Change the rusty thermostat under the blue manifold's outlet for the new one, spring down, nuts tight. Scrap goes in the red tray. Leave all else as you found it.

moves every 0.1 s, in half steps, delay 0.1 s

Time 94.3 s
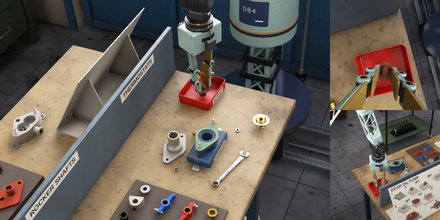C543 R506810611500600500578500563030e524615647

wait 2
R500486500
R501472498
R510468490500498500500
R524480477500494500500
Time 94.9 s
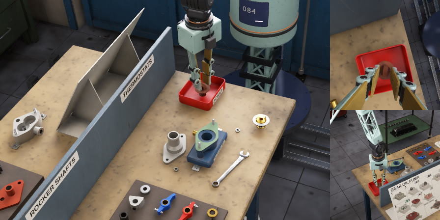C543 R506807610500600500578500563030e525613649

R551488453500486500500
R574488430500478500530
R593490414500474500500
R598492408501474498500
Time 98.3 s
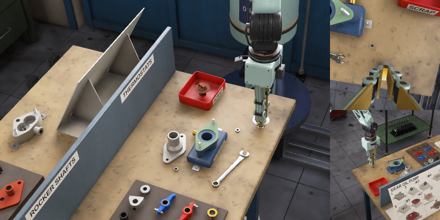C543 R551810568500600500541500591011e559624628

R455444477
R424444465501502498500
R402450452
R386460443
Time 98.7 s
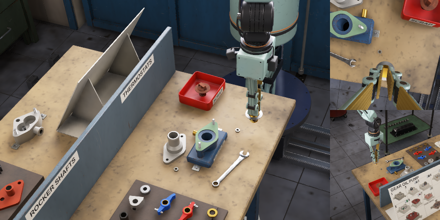C543 R542799564500600500541500591011e554619633

R380470441
R380480444498502503500
R389486445
R417496458497502505500
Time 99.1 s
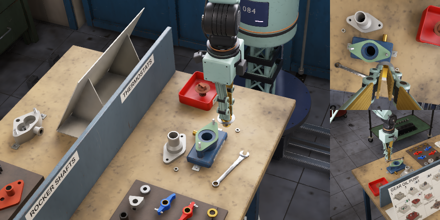C543 R519792552502600502542498591011e540624632

R447502474
R475504490
hold
hold
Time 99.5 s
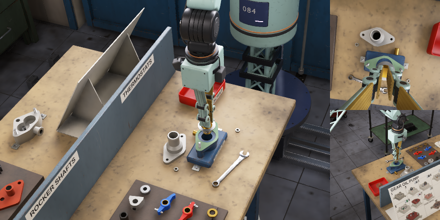C543 R506791546501600501543499590011e534628629

hold
R501512498
R500526500
R498544499
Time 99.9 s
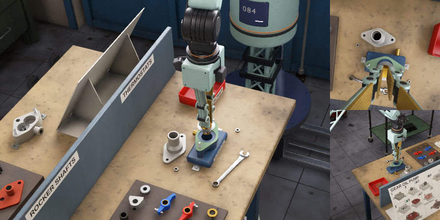C543 R506792546500600500543500590011e534628629

R500548500
R501538498
R500524500
R500512500
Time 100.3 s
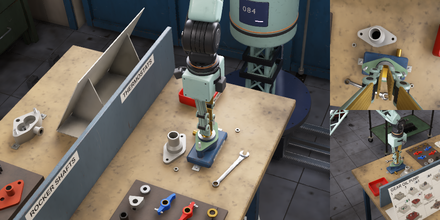C543 R506800546500600501543499590011e533633626

R500510500
hold
hold
hold
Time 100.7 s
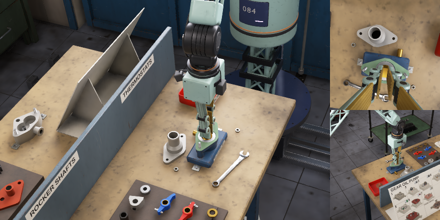C543 R506803546500600500543500590011e533634625

R500502500500500500519
hold
hold
hold
hold
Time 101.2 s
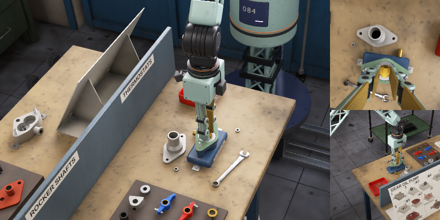C543 R506803546500600500543500590030e533635625

hold
R500492500
R500478500
R496466502
R487464501
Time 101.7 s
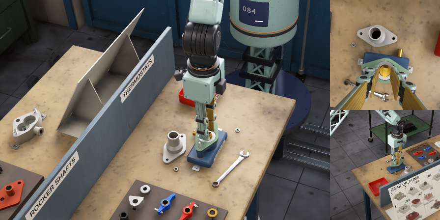C543 R506802546500600500543500590030e533633625

R464470502500502500530
R433480504
R407492507
R394506508
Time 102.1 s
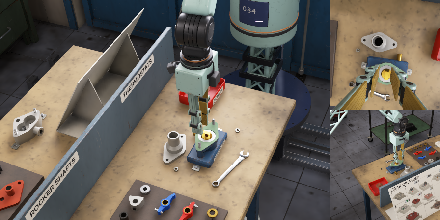C543 R499795546500600500543500590035e530631629

R410516505
R442520502500502500500
R472516502
hold
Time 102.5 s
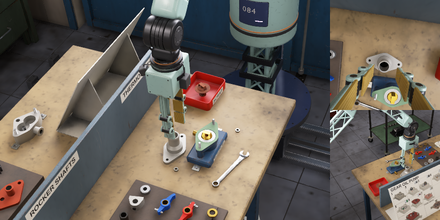C543 R481797548502600500544499590060e518636629

R500500500499500504500
hold
hold
R500512500500500500495
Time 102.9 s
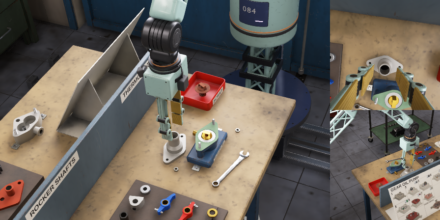C543 R480798548500600500544500590060e518637629

R500526500
R500544500
R500550500
R500544500
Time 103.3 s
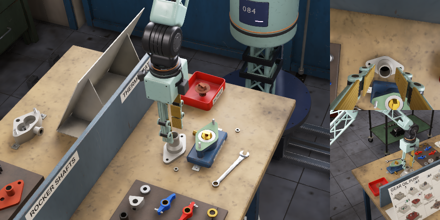C543 R480803548500600500544500590055e517639627

R500530500
R500510500
hold
hold
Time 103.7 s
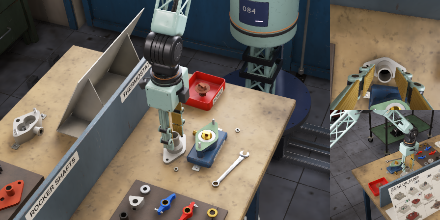C543 R480809548500600500544500590055e516643625

R502500501500500500470
hold
hold
hold
hold
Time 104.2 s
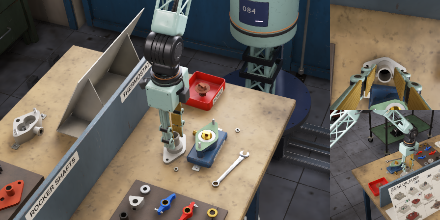C543 R480809548500600500544500590047e516643625

hold
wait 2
R500482500
R501460498
R513428499
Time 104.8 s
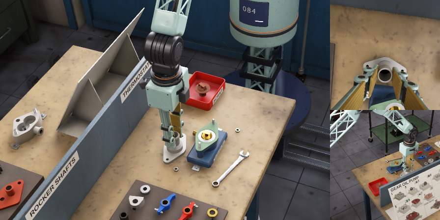C543 R480809548500600500544500590036e517643625

R527408497
R548406498
R567420496
R586448493
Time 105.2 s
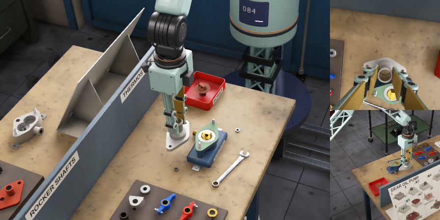C543 R486792547500600499544501590036e522632631

R596468493
R580490495
R552502496
R523504499
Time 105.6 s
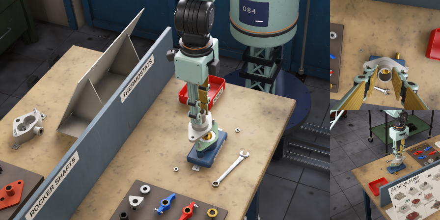C543 R503785546499600500544501590036e534625632

R507504500
hold
hold
R500508500
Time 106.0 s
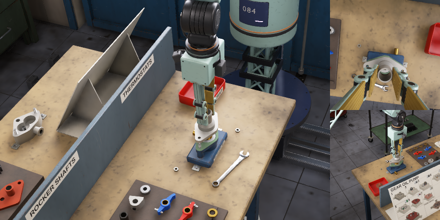C543 R506785546500600500544500590036e535625632

R500518500
R500524500
R500522500
R500518500
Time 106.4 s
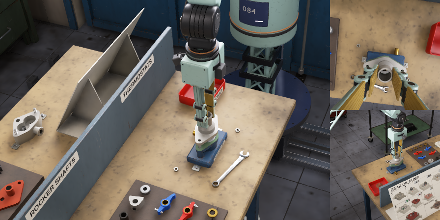C543 R506789546500600501544499590036e535627631

R500520500
R500518500
R500516500
hold
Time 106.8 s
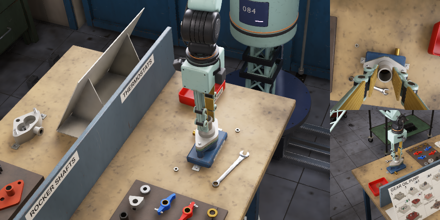C543 R506793546500600500544500590036e534629629

hold
hold
R498502499499500502518
hold
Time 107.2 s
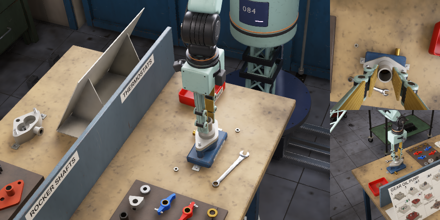C543 R506794546500600500544500590036e534630628

hold
R500500500
hold
hold
R500490500
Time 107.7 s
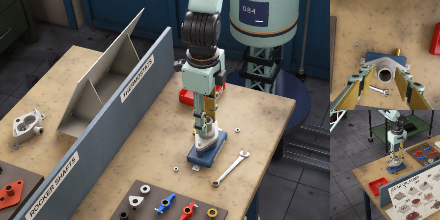C543 R506794546500600500544500590055e534629628

R500474500
R502454501500500500485
R503440502
R513442509501496498500
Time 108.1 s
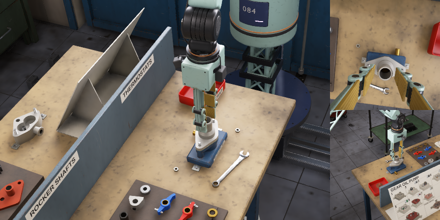C543 R506789546499600500544501590055e535627631

R524458517501492498500
R544488531501488498500
R565514544502486501500
R576542552502484501500
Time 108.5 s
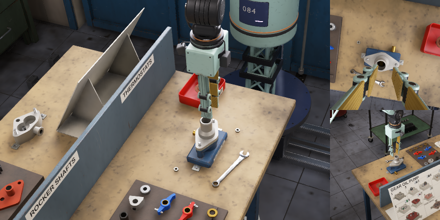C543 R511781550500600500540500592040e538620636

R582570554501484498500
R570590550501486498500
R557598541501486498500
R536588526501486498500
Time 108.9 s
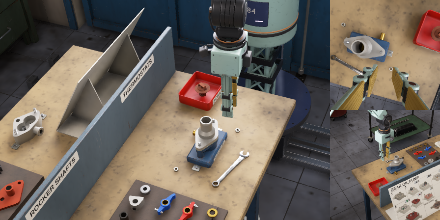C543 R527794561499600499529501596040e546619635

R518568513501486498500
R505536503501488498500
R502514501
R500502500
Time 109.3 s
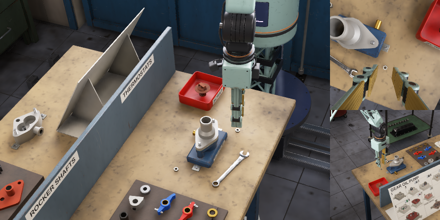C543 R532808564499600500520500598040e547625628

hold
hold
R500512500500500500487
R500524500
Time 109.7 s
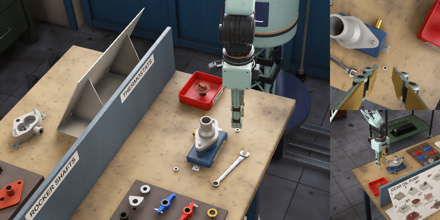C543 R532808564500600500519500598040e547626628

R498544499
R498552499
R500544500
R500528500
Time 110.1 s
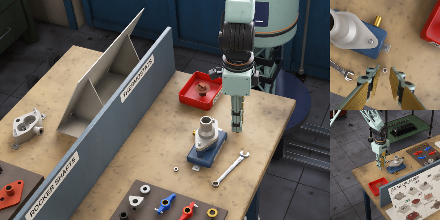C543 R532816564500600500519500598027e546631624

hold
R500504500
hold
R500502500500500500481
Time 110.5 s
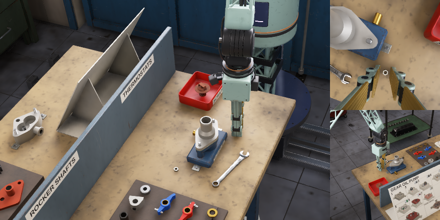C543 R532819564500600500519500598027e545633622

R500500500
hold
hold
hold
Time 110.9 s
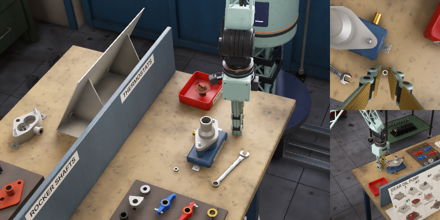C543 R532819564500600500519500598020e545633622

hold
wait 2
R498484499
R496462499500498500500
R483432496500486500500
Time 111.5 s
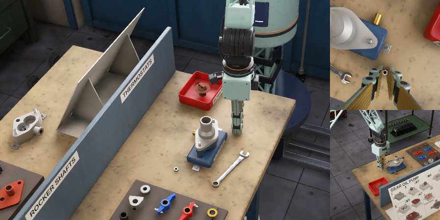C543 R532818564500600500519500598012e545633623

R465414490500474500500
R441406482501464498500
R425414478503460500500
R426444479503460500500
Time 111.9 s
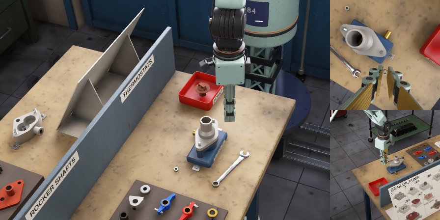C543 R523800561500600499499501600012e543623631

R440474481502466501500
R464506489499480502500
R483522493
R496526499
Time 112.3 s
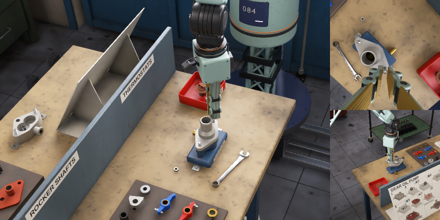C543 R513796558501600501480500598012e537623633

R498520499
R500514500
R500512500
R500508500
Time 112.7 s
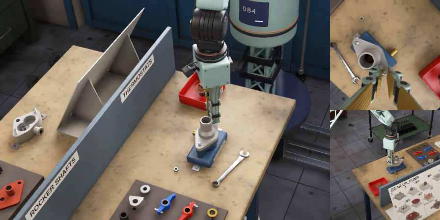C543 R512800558500600500480500598012e536625631

hold
hold
R500502500500534500500
R500502500500568500500
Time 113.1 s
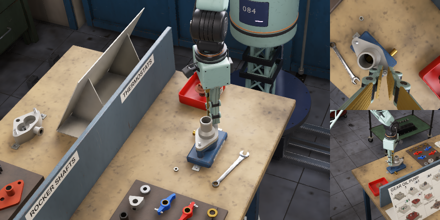C543 R512800558500600500481500598012e536626631

R500502500500584500500
R500502500500586500500
R500502500500586500500
R500502500500586500500
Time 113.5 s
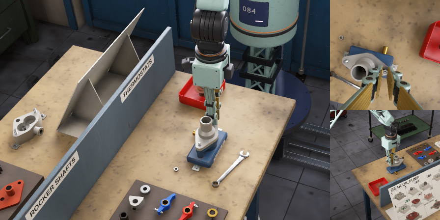C543 R512800558500600500540500592012e536626631

R500502500500586500500
R500502500500586500500
R500502500500586500500
R500502500501586498500
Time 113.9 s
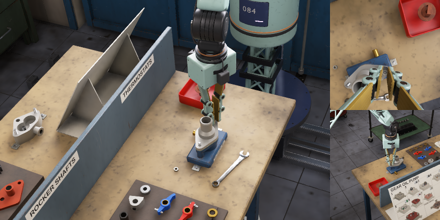C543 R512800558500600500585500552012e536626631

R500502500501586498500
R500502500500586500500
R500500500500586500500
R500500500500586500500
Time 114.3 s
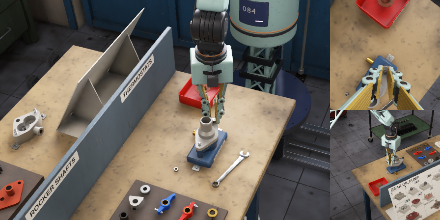C543 R512800558500600500600500493012e536626631

R500500500500584500500
R500500500500586500500
R500500500498586499500
R500500500498584499500
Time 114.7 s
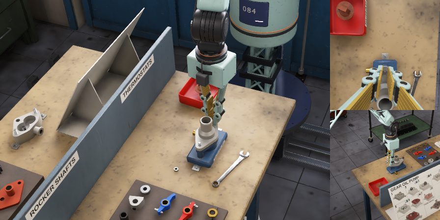C543 R512800558500600500577500436012e536626631

R500500500500584500500
R498500499500586500500
R498500499500586500500
R500500500500586500500
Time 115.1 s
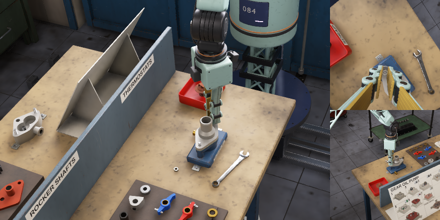C543 R512800558500600500526500403012e536626631

R500500500500584500500
R500500500500584500500
R500500500500584500500
R500500500500586500500
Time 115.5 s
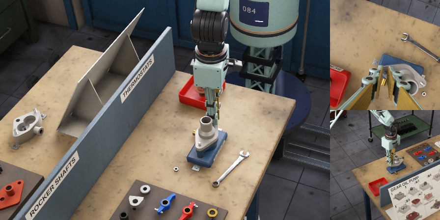C543 R512800558500600500466500406012e536626631

R500500500500586500500
R500500500500586500500
R500500500500586500500
R500500500499586502500
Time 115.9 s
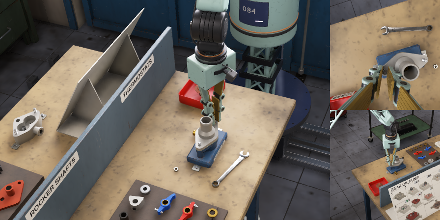C543 R512800558500600501422500437012e536626631

R500500500500584500500
R500500500500584500510
R500500500498564499508
hold
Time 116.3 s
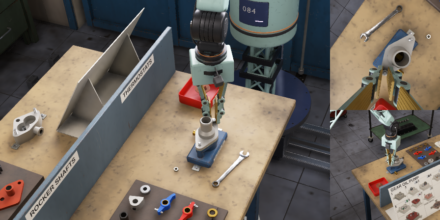C543 R512800558500600500400500500014e536626631

R498500499500506500500
hold
R500500500499480502500
R500498503496446502500
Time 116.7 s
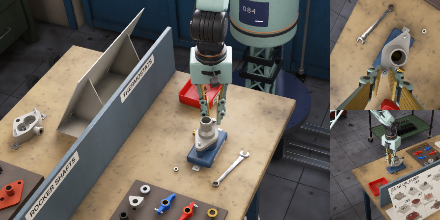C543 R512801558500600500400500506020e536626631

R502498501495424504500
R502498501495418507500
R502498501495416507500
R500498503495416507500
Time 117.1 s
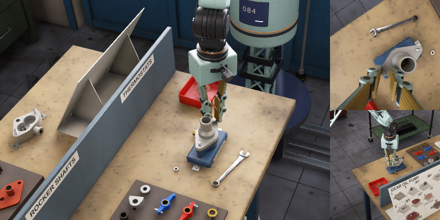C543 R513800558498600496411496455020e537624632

R499500502498416506500
R500502500501416506500
R500500500504418505500
R500498500504416505500
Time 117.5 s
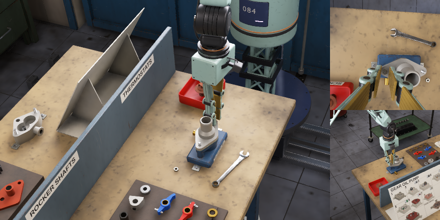C543 R512800558497600493453493412020e537623633

R500500500504416505500
R500500500503414507500
R500500500503414507500
R500500500504414505500
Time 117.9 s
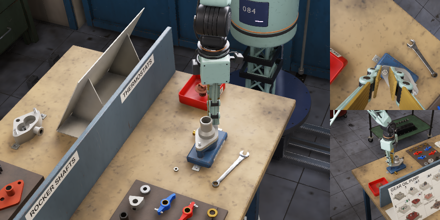C543 R512800559497600494505494400020e537623633

R500500500504414505500
R500502500502414504500
R502498501502414504500
R500500500503414507500
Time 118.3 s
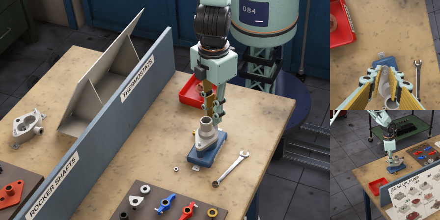C543 R513800559497600494568497427020e537623633

R500500500503414507500
R500500500504414505500
R498500499504414505500
R500500500504414505500
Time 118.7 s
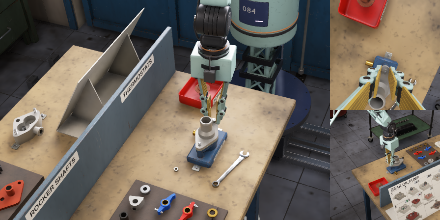C543 R512800559497600494598502480020e537623633

R500500500501414506500
R500500500501414506500
R500500500503416507500
R500500500504414505500
